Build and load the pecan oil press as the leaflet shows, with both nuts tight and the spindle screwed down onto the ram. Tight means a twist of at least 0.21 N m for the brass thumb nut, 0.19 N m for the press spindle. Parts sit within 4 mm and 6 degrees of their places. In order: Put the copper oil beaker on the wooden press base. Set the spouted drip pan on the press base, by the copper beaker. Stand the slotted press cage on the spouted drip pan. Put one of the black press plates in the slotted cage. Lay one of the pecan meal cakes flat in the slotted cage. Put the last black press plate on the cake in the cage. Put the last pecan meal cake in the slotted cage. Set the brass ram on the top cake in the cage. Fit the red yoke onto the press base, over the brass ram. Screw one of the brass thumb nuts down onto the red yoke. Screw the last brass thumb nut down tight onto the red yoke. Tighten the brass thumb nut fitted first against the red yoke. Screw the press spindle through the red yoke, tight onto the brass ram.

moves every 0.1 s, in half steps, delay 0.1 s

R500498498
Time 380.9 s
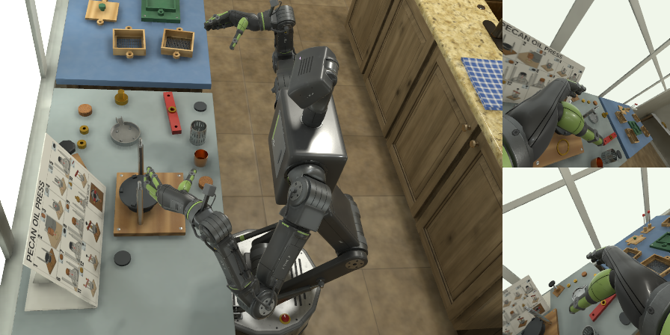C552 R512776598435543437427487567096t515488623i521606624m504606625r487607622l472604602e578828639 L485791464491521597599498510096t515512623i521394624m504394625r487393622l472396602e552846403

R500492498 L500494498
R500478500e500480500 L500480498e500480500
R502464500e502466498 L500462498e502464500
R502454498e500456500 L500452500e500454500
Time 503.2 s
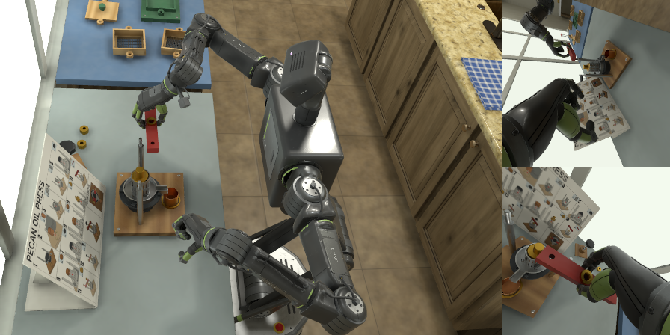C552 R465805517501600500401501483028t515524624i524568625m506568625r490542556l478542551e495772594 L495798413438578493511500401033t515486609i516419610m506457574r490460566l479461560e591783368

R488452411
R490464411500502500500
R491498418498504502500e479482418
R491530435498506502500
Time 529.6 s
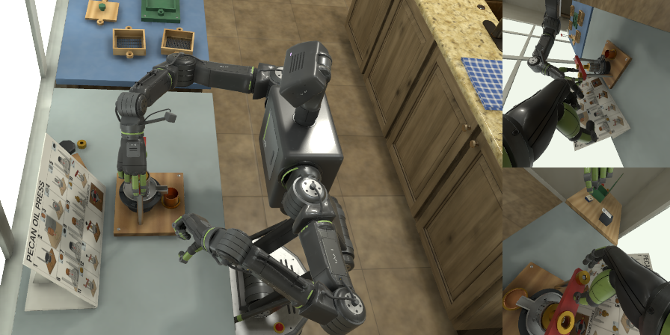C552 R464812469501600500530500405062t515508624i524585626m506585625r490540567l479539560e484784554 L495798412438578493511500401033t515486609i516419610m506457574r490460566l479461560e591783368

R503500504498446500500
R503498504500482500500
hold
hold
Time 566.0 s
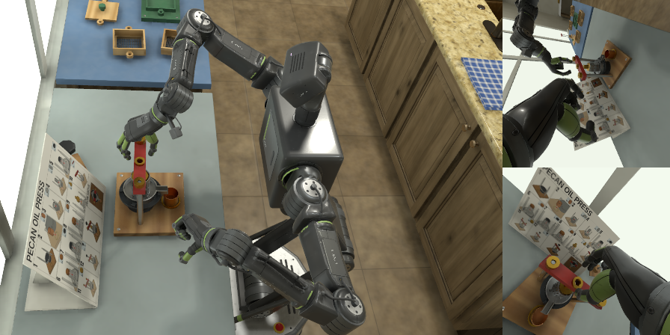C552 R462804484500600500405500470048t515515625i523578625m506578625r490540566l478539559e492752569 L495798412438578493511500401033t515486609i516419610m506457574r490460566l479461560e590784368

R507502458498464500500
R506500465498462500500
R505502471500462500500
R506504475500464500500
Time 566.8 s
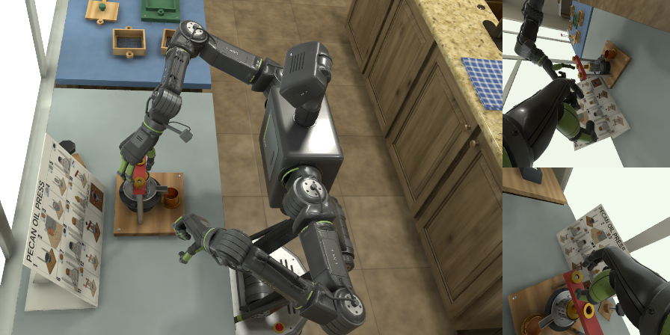C552 R464806470501600500436500423048t515515625i523578625m506578625r490540566l478539559e488760566 L495798413438578493511500401033t515486609i516419610m506457574r490460566l479461560e590784368

R504506497498472500500
R502506502498478500500e496512503
R500504502500488500500
hold
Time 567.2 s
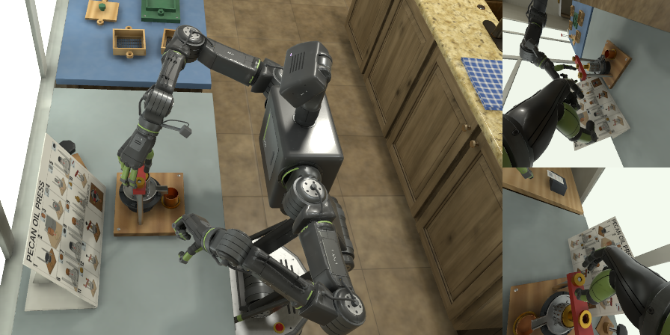C552 R464807469501600499452500412048t515515625i523578625m506578625r490540566l478539559e487763567 L495798413438578493511500401033t515486609i516419610m506457574r490460566l479461560e591783368

hold
hold
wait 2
R503498506
hold
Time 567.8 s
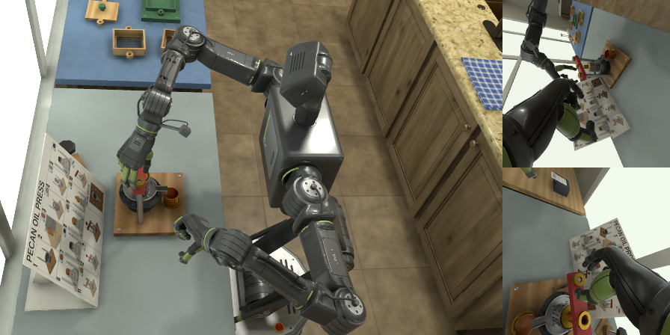C552 R464807469501600500453500412048t515515625i523578625m506578625r490540566l478539559e487763567 L495798413438578493511500401033t515486609i516419610m506457574r490460566l479461560e591784368

hold
R503496504
hold
R502498502t500505500i500495500m500496500
R502510502m500495500
R502524502t500505500i500495500m500495500
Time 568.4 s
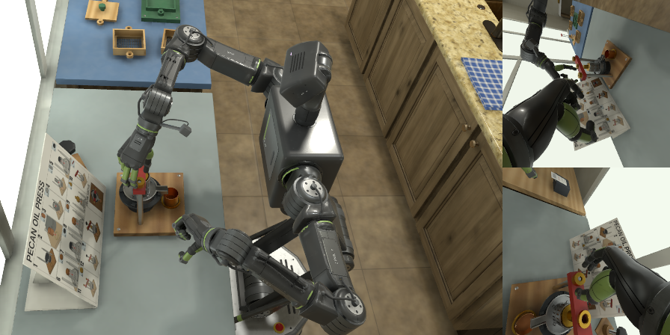C552 R465808469501600500453500412041t515519625i523574625m506575625r490540566l478539559e487764567 L495798413438578493511500401033t515486609i516419610m506457574r490460566l479461560e590784368

R502522502t500505500i500495500m500495500
R500512502t500504500i500495500m500495500
Rt500504500i500495500m500495500
R502500502t500505500i500495500m500495500
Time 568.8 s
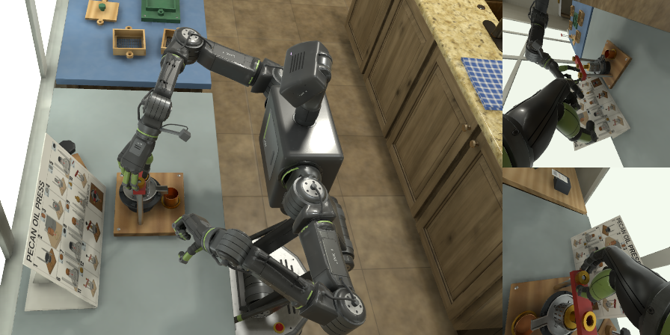C552 R464812469501600500453500412030t515523625i523568625m506569625r490540566l478539559e487766567 L495798413438578493511500401033t515486609i516419610m506457574r490460566l479461560e590784368

Rt500505500i500495500m500495500
Rt500505500i500495500m500495500
Rt500501500i500499500m501500500
Rt501512497i500495498m500496498r500500499l501500499
R503498504t502524492i499489496m500491495r500500497l501500498
R503498504500502500500t504532487i498485495m499486494l501500497
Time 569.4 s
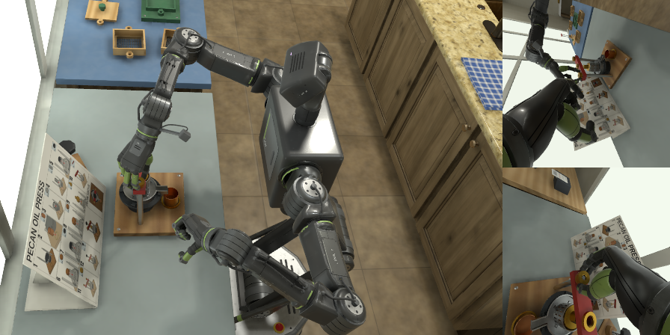C552 R464812469501600500453500412022t515528624i524565625m506565625r490540565l479539558e487766567 L495798413438578493511500401033t515486609i516419610m506457574r490460566l479461560e590784368

R502496502500518500500r500500497
R502496502500540500500t504530488i497484494m499486494r500500497l501500497
R502496502500550500500r500500497
R502496502500552502500r500500497l500500498e508466474
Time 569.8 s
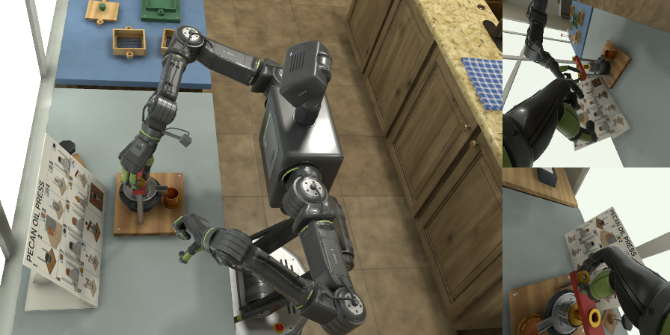C552 R465812469501600500433501426021t513529624i523565625m506565625r490540561l480539555e487762565 L495798413438578493511500401033t515486609i516419610m506457574r490460566l479461560e591784368

R500496502500552502500t506530488i498484495m500485494r500500497l500500498
R500494502500552500500
R501494504498552500500t509530488r500501498l500501498
R501494504498552500500
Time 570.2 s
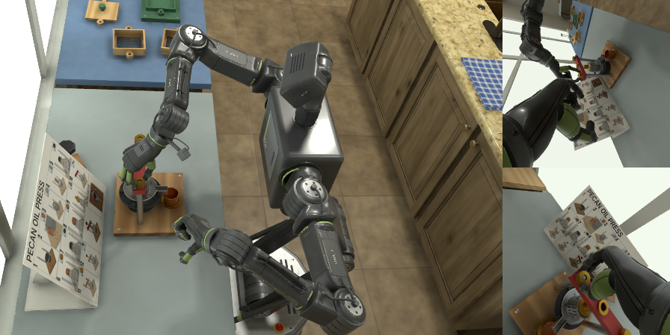C552 R465812469500600499410500457020t510529624i524563625m507565625r491540558l479539553e489757558 L495798412438578493511500401033t515486609i516419610m506457574r490460566l479461560e590784368

R501494504500552500500t512531488i497486495m498484493l500501499e508476452
R501494504500550500500t513531488r499501499l500501499
R501494506500540500500
R501496508500528500500
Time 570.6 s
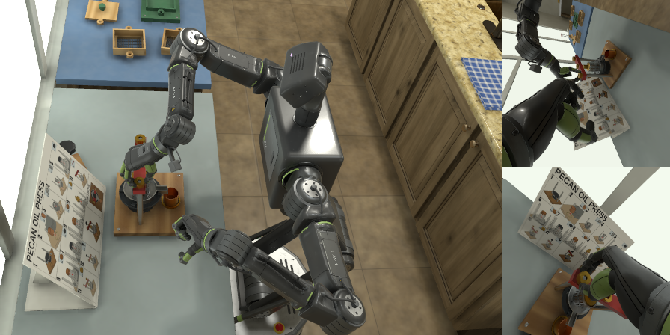C552 R465812468500600499401500489019t511529624i524562625m505566625r490541557l478541551e490753550 L495798412438578493511500401033t515486609i516419610m506457574r490460566l479461560e590784368

R499496508500520500500t512530488r500502499l500501500
R501496508500518500500
R503498504500496500500t514531488m500483493
R503498504500488500500
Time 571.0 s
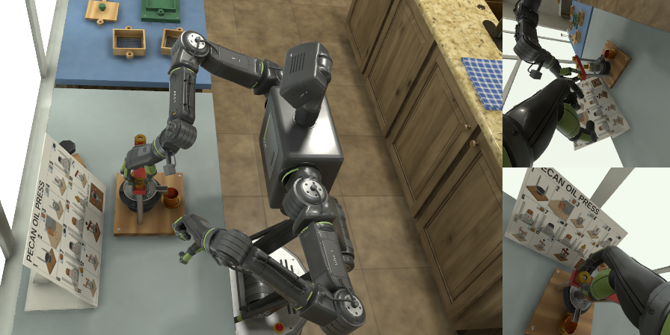C552 R465812468500600499400500496019t511529624i524562625m505565625r490543556l478542551e490753548 L495798412438578493511500401033t515486609i516419610m506457574r490460566l479461560e590784368

hold
hold
hold
Rt508517495i498492498m500490497
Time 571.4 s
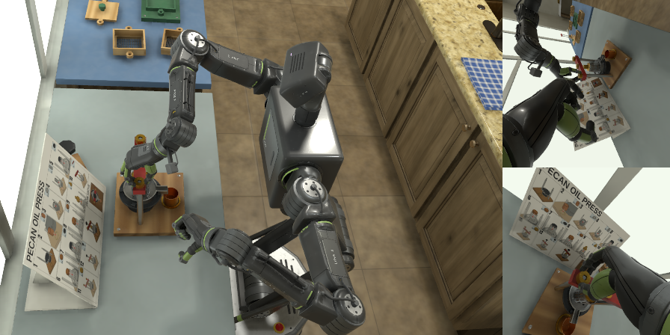C552 R465812469500600499400500494019t512529624i524563625m506565625r490543556l478542551e490753549 L495798413438578493511500401033t515486609i516419610m506457574r490460566l479461560e590784368

R503500504t501502500i500499500m500499500
Rt500498500i500502500m500502500
Rt500496500i500504500m500504500
R502498502t501491500i500509500m500509500r500499502l500499501
Rt502489500i500513500m500511500r500499504l501498503
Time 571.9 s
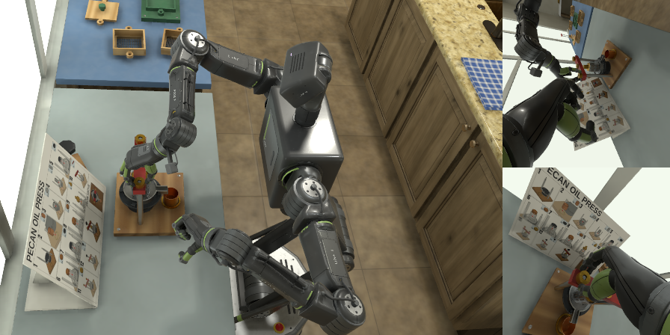C552 R465812469500600499400500494030t512524624i525568625m506571626r490542556l478541551e490754549 L495798413438578493511500401033t515486609i516419610m506457574r490460566l479461560e590784368

Rt502493500i499509500m500506500l501498505
Rt502497500i499503500r500499506l500500504
Rl500500502
Rt501500500r500499505l500500502
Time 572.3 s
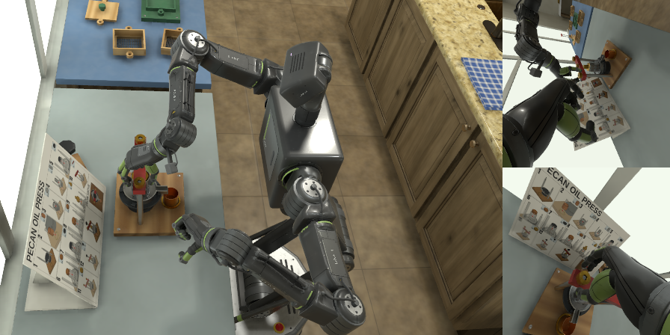C552 R465812469500600499400500494044t514517624i524576625m506577626r490541563l478540556e490754548 L495798413438578493511500401033t515486609i516419610m506457574r490460566l479461560e590784368

R503496504r500500502
R503484504r500500502l500500502
R503472504
R502478502
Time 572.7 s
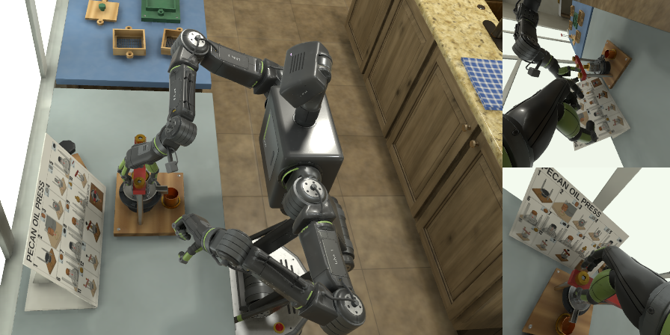C552 R465809469500600499400500494044t515517624i524576625m506577626r490540566l478540558e491752549 L495798413438578493511500401033t515486609i516419610m506457574r490460566l479461560e590784368

Rl501500501
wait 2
Rl500499501
hold
Rt500497501i499505501m500495498
Rt500488502i497514502m499482487
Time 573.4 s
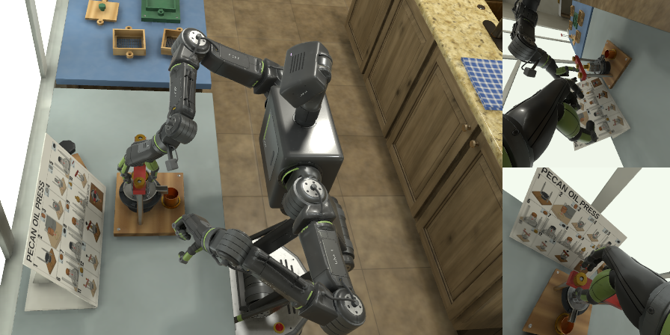C552 R465808468500600499400500494045t515516624i524577626m506575625r490540566l479539560e491752549 L495798413438578493511500401033t515486609i516419610m506457574r490460566l479461560e590784368

Rt500479500i495522500m499470468
Rt501476498i493523497m500474460
Ri494515496m501487468
Rt500491498m501499483
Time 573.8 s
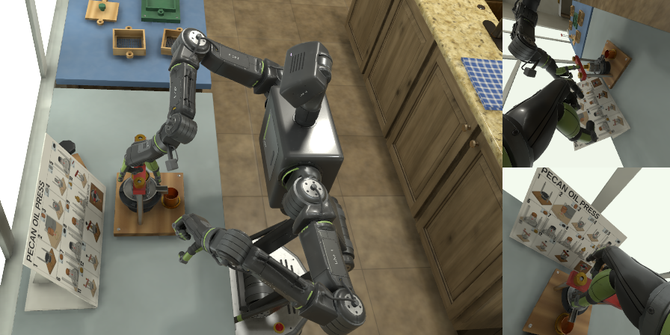C552 R465808468500600499400500494068t515490624i516605624m505543583r490540566l479539560e491752549 L495798413438578493511500401033t515486609i516419610m506457574r490460566l479461560e590784368

Rm501500492
Ri500503499m500500496
R499496506t500505501i500494500
R483490519500494500500t500511501i500488500
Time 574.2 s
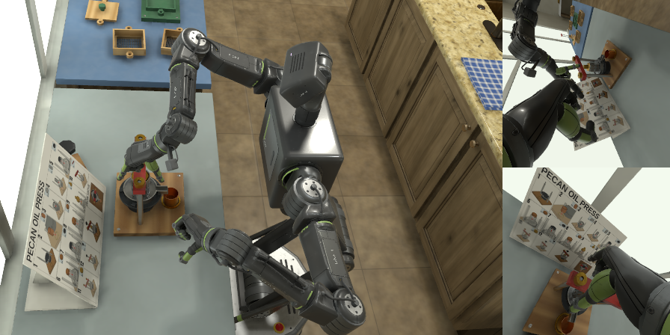C552 R465808469500600499400500494068t515489623i515602625m506544575r490540566l479539560e491752549 L495798412438578493511500401033t515486609i516419610m506457574r490460566l479461560e590784368

R461484535500490500500t500514501i500489500
R440486554500490500500t500510501i500494501m500500499r500500499l500500499
R426492567500490500500t500503500i500499500r499500500e497510559
R420498570500490500500t500502500
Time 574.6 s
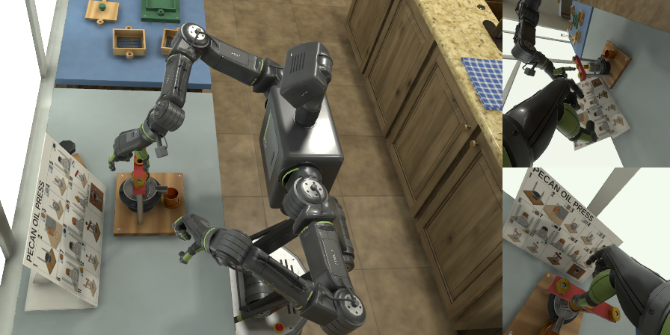C552 R452806479501600499401501487049t515502625i515590626m506544574r490540566l478539559e490754560 L495798413438578493511500401033t515486609i516419610m506457574r490460566l479461560e590784368

R420500568500492500500
R420502568500490500500l501500500
R420502568498490500500r501500500
R420500570498490502500
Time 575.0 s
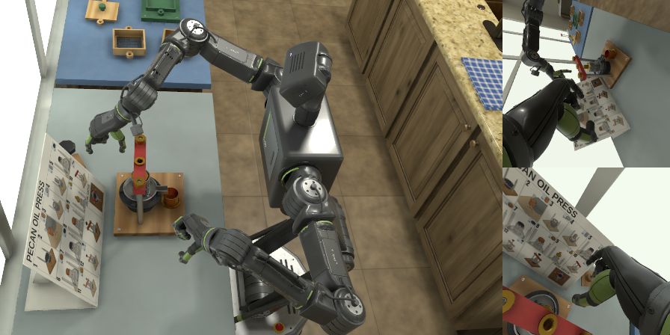C552 R433807493501600499402501479048t515503625i515590625m506544574r490540566l479539559e489759570 L495798412438578493511500401033t515486609i516419610m506457574r490460566l479461560e590784368

R420502570500490502500e500518524
R420504568500490502500
R422508567500488502500
R423520565500486500500
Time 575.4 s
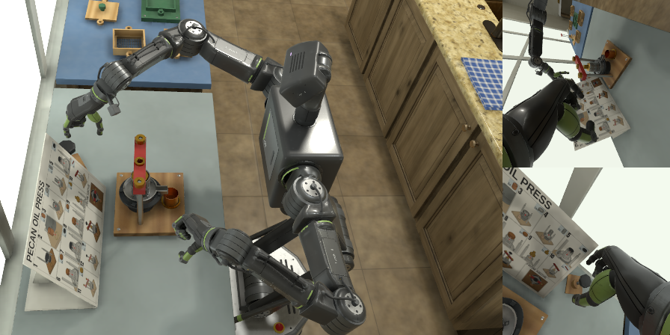C552 R415808508501600499404500471048t515503625i515590625m506544574r490540566l479539559e489765575 L495798413438578493511500401033t515486609i516419610m506457574r490460566l479461560e591784368

R429536562500486500500
R442560552500486502500
R454578540500486502500
R472588525500488502500
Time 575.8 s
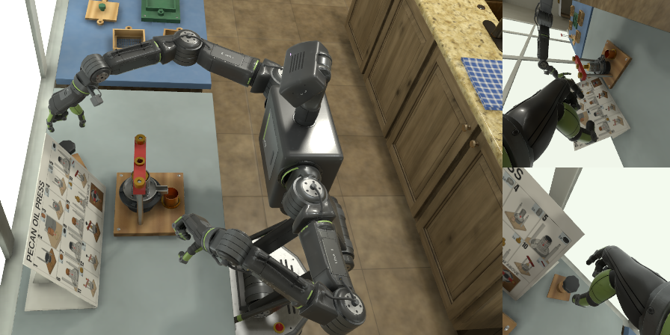C552 R401821519501600499408501461048t515503625i515590625m506544574r490540566l479539559e486776573 L495798413438578493511500401033t515486609i516419610m506457574r490460566l479461560e591784368

R486590514500490502500e497546494
R497572507500492502500
R503548504500494502500
R502524502
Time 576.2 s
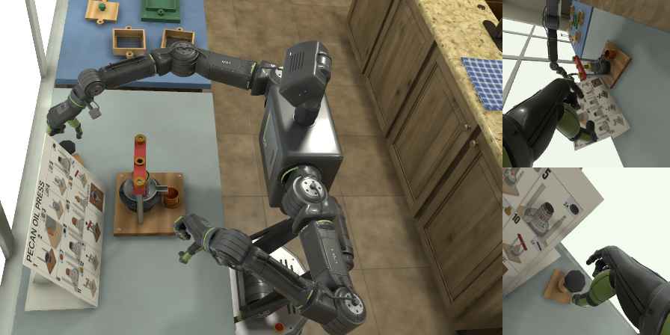C552 R399837520501600499410500455048t515503625i515590625m506544574r490540566l479539559e486784572 L495798413438578493511500401033t515486609i516419610m506457574r490460566l479461560e591783368

hold
R502498502500500500500
hold
Rt500504500i500494500
R504510501
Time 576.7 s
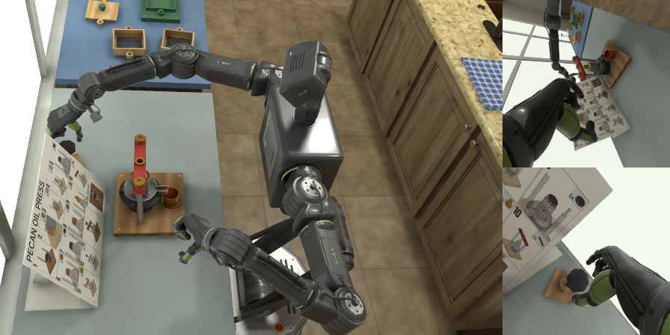C552 R399839520500600499411500455047t515504625i515589625m506544574r490540566l479539559e485784572 L495798413438578493511500401033t515486609i516419610m506457574r490460566l479461560e591783368

R504522501t500504500i500494500
R503524504t500504500i500494500
R503520504500500500500i500494500
R502512502t500503500i500495500
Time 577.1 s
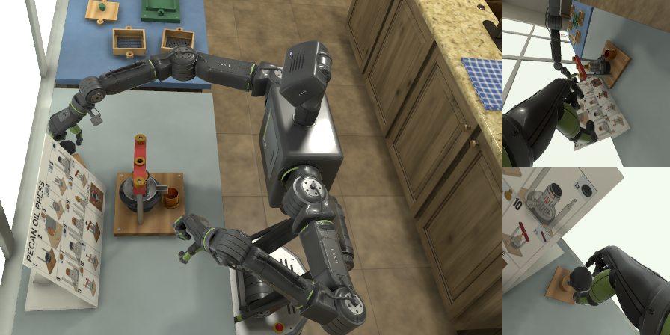C552 R399844520501600499411500455037t515509625i515580625m506544574r490540566l479539559e486787572 L495798413438578493511500401033t515486609i516419610m506457574r490460566l479461560e591783368

Rt500503500i500495500
Rt500503500i500495500
Rt500504500
Rt500502500
Rt501511499i501489499m500500498r500500498l500501499
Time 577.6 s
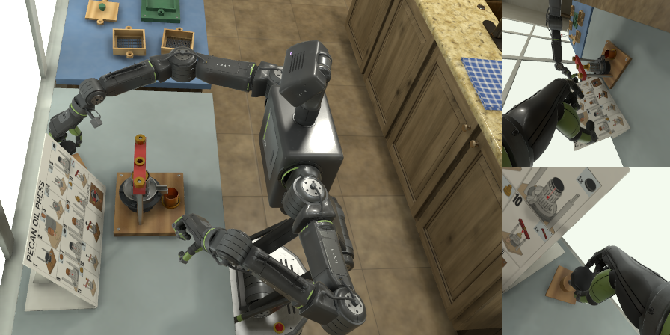C552 R399844520501600499411500455033t515512625i515576625m506544574r490540566l479539559e485788571 L495798413438578493511500401033t515486609i516419610m506457574r490460566l479461560e591783368

Rt502519497i502481496m500500497r500500497l500500497
Rt501522496i502479495m500500497
Rt501523496i502477494m500500497r500500497l501500497
R503494504m500500497r500500497
R505478503m500500497l501501498
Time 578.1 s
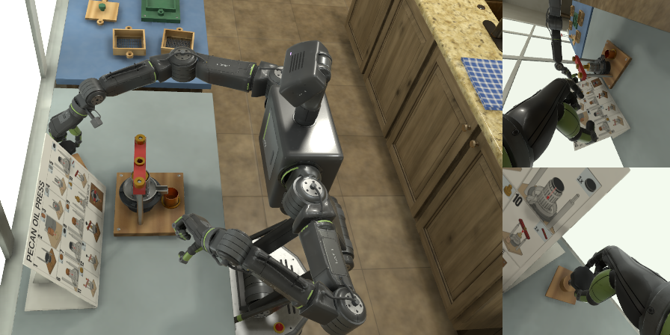C552 R399844520501600499411500455030t515514624i515575625m506544570r491540562l479539556e486787571 L495798413438578493511500401033t515486609i516419610m506457574r490460566l479461560e591783368

R502462502m500500497r499500497l500500498
R502452502500500500500
R504454501500498500500m501500497r500501497l500500498
R508458499500486500500
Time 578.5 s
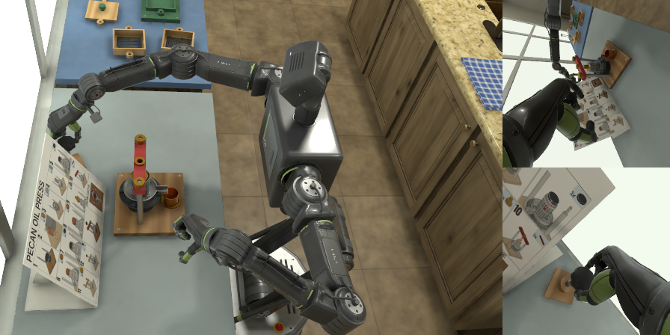C552 R400837520501600500411501455030t515514624i515575625m506544566r490540559l479539553e486784572 L495798413438578493511500401033t515486609i516419610m506457574r490460566l479461560e591783368

R515464495500474500500
R534458486500468500500m500501498r499501499l500501499
R551446480500466498500e510476527
R566436471500466500500e511468531
